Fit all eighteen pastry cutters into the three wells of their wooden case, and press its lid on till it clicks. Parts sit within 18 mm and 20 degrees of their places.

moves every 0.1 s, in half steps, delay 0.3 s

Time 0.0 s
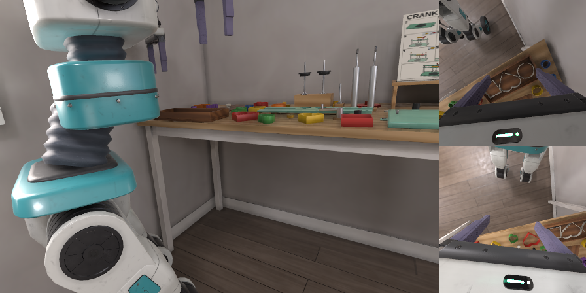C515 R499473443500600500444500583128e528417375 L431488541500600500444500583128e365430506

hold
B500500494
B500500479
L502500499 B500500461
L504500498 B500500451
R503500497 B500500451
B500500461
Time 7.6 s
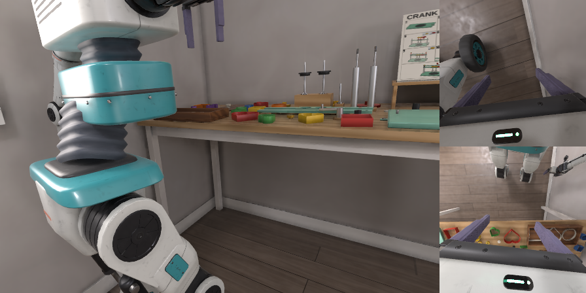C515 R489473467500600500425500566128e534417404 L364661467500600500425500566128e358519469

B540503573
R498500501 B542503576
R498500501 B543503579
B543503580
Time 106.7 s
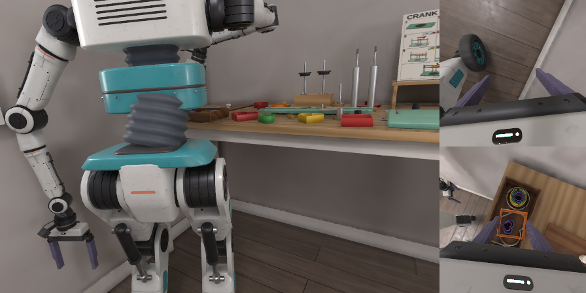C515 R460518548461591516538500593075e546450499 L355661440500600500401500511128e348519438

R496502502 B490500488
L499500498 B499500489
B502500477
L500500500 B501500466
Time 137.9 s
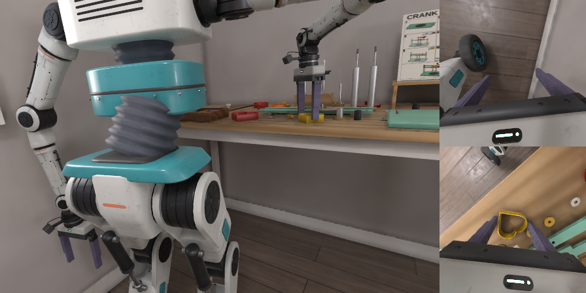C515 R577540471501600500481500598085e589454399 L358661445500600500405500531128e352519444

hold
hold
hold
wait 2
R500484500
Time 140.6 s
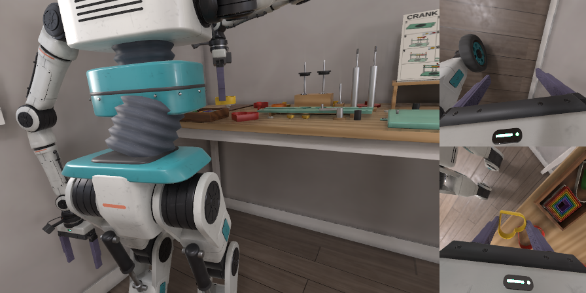C515 R498520490500600500499500600075e565439452 L358661445500600500405500531128e351519444

R419500519503506501500
R433500515
R451500512501502502500
R467500510
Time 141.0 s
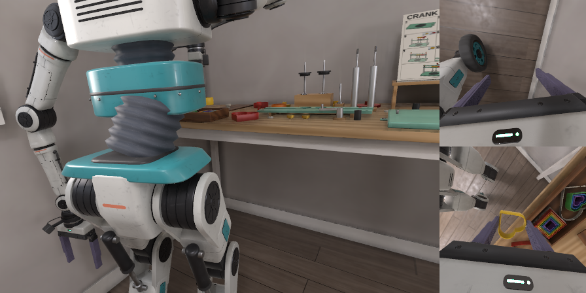C515 R477520495500600500504500600075e547438465 L358662445500600500405500531128e351519444

R483500505500502500500
hold
hold
hold
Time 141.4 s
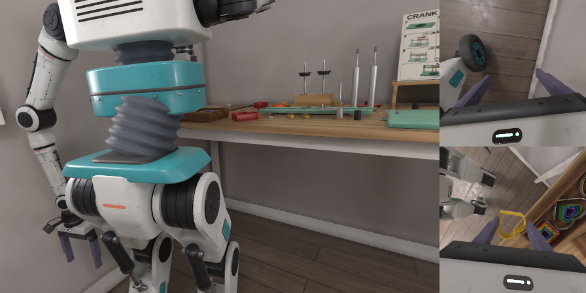C515 R468520497500600500506500600075e537439470 L358661445500600500405500531128e351519444

hold
B501500500
B508500501
B520500503
B534500505
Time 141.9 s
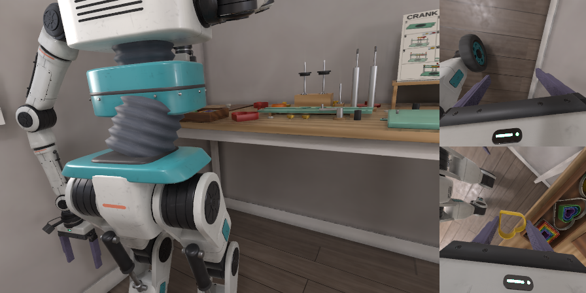C515 R467520497500600500506500600075e536439470 L358661445500600500405500531128e351519444

B546500507
B554501509
B559501509
B560500509
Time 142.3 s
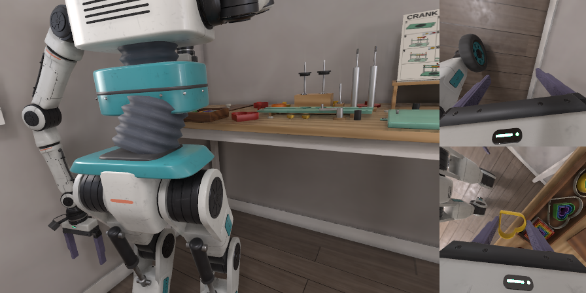C515 R468520503500600501506499600075e538439478 L360661450500600500405500530128e353519451

B557500509
B550501508
B541501506
B529500505
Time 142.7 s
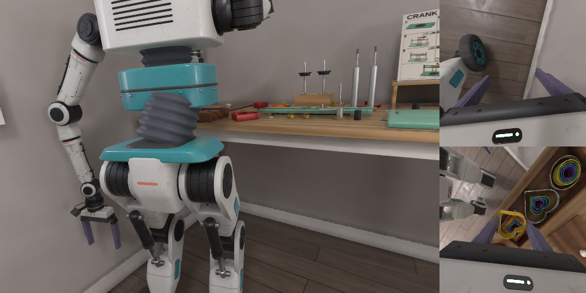C515 R474520530500600500503500600075e543439505 L367662474500600500404500527128e360519472

B515500503
B504500506
R498498496 B499500519
B499500537
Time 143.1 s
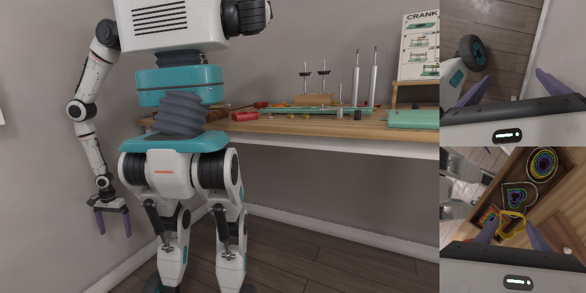C515 R476520549500600500501500600075e547439525 L371662490500600500403500525128e364519489

B500500550
R498500501 L499500498 B501500554
B501500549
L500500500 B500500535
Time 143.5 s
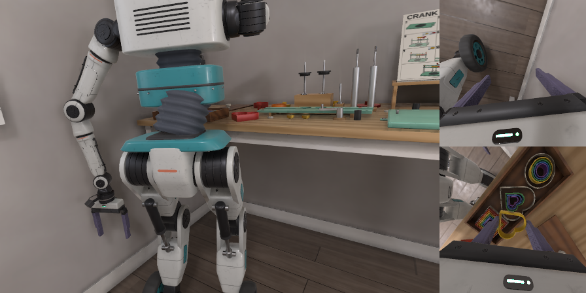C515 R471520549500600500495500600075e543439530 L369661485500600500402500519128e362519483

B500500516
R502500499 L501500502
hold
hold
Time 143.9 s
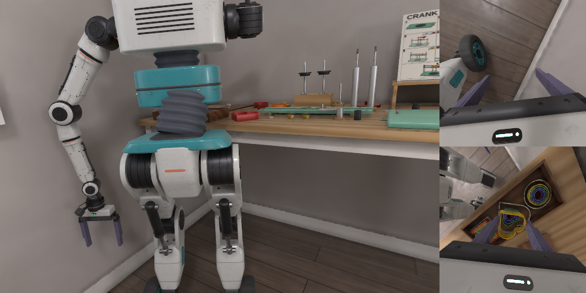C515 R457520549500600500480500598075e531439541 L366661471500600500400500505128e359519468

R500500500
hold
hold
R504512498
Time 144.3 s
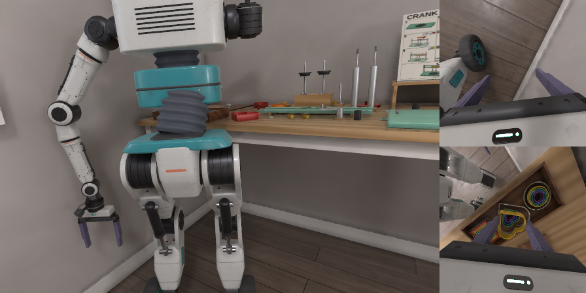C515 R457520549500600500480500598075e531439541 L366661471500600500400500505128e359519468

R508522499
R506526500
R502524499
R500518500
R500510500500502500500
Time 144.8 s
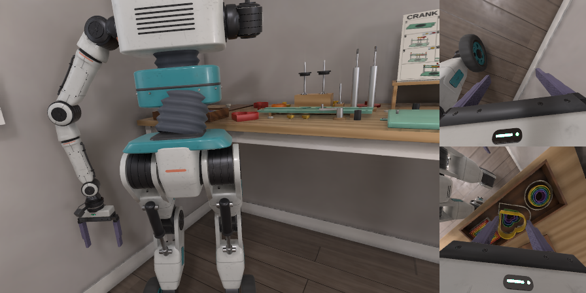C515 R458522549500600500480500598075e531440541 L366662471500600500400500505128e359519468

hold
hold
hold
R500514500
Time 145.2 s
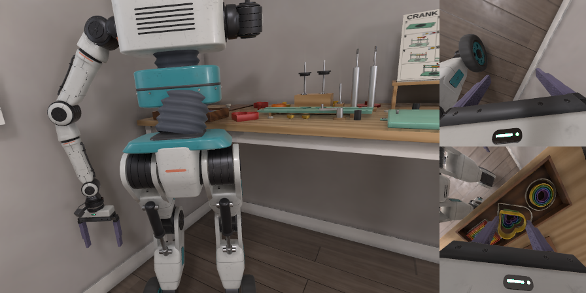C515 R458526549500600500481500598075e531442542 L366661471500600500400500505128e359519468

R501528502500502500500
R501526502
R500518500
R500516500
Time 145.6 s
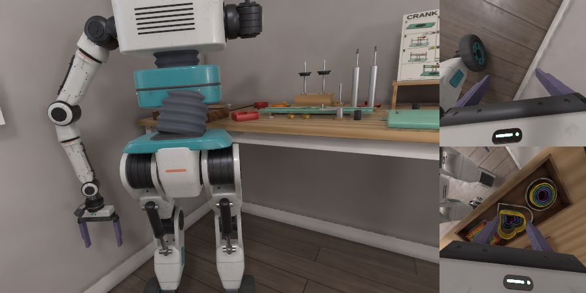C515 R458528549500600500481500598075e531443542 L366661471500600500400500505128e359519468

R500520500
R500520500
R499520498
R500516500
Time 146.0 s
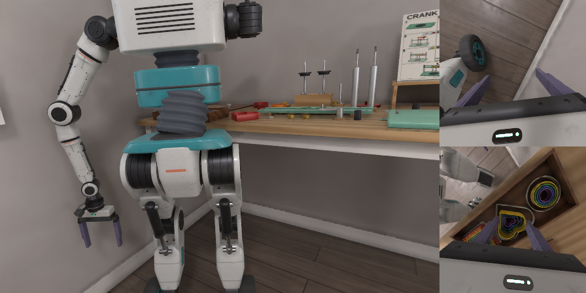C515 R459533550500600500482500598075e531445542 L366661471500600500400500505128e359519468

R500512500
R500506500
hold
R500500500
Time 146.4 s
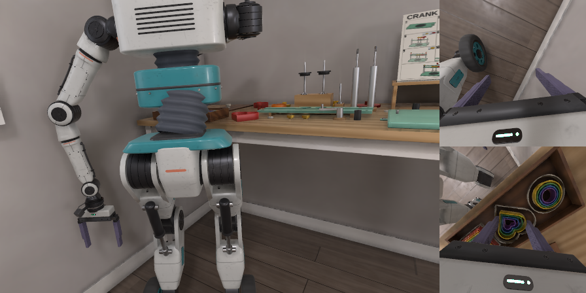C515 R458537549500600500482500598075e530448543 L366661471500600500400500505128e359519468

hold
R500500500500500500510
hold
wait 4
R500498500
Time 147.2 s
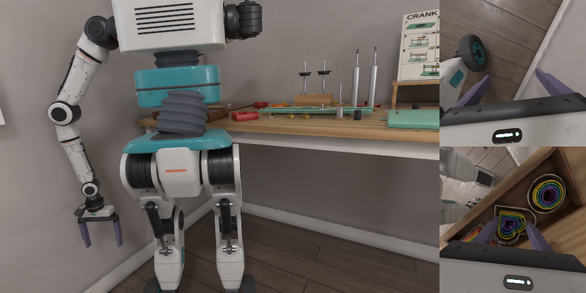C515 R459537549500600500482500598083e530448543 L366661471500600500400500505128e359519468

R500482500
R504462500500500500525
R524446510
R545440520
R572456532
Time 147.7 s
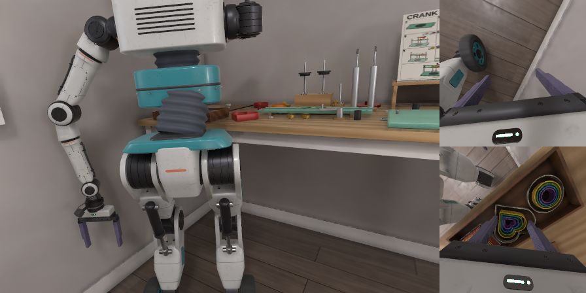C515 R458535549500600500482500598085e530447543 L366661471500600500400500505128e359519468

R590476538500502500500
R599492543
R600498542e578500474
R600500542e570498470
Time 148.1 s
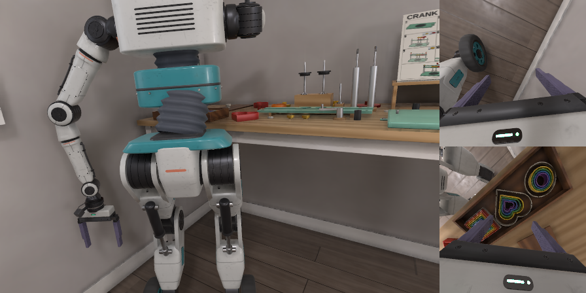C515 R471524555500600500482500598110e541442540 L366662471500600500400500505128e359519468

R600500542
R599500545
R599500545499502498500
R600502542
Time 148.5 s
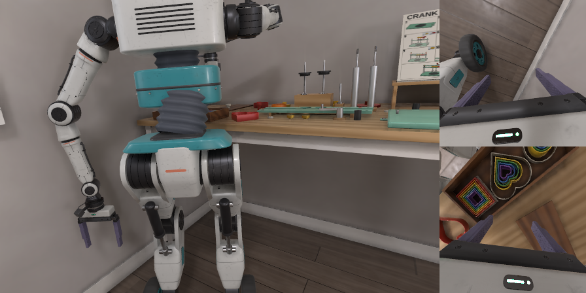C515 R493523564499600500482500598110e558441534 L366662471500600500400500505128e359519468

R600502542
R600500542
R600500542502502499500e529502477
R599500543
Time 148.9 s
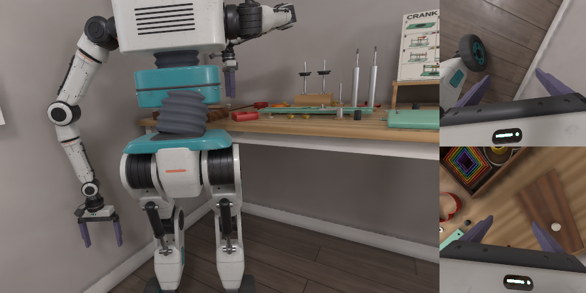C515 R515524574500600500483500599110e571444527 L366661471500600500400500505128e359519468

R599500543
R601502540
R603500537499502498500
R603498533
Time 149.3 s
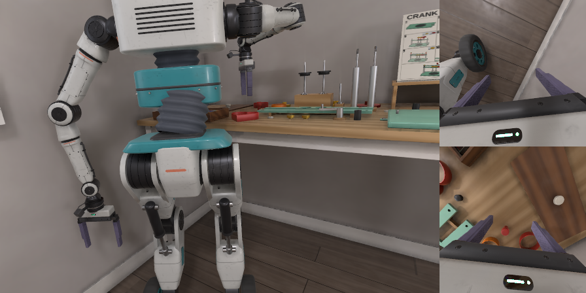C515 R534523582499600500484500599110e578445522 L366661471500600500400500505128e359519468

R604500525
R607500518
R608500509
R607500496502502499500
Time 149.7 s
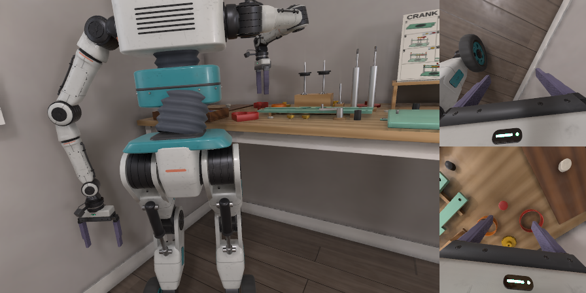C515 R557524590500600499485501599110e581448520 L366662471500600500400500505128e359519468

R607500485e518498477
R606500473
R601498462
R596502455
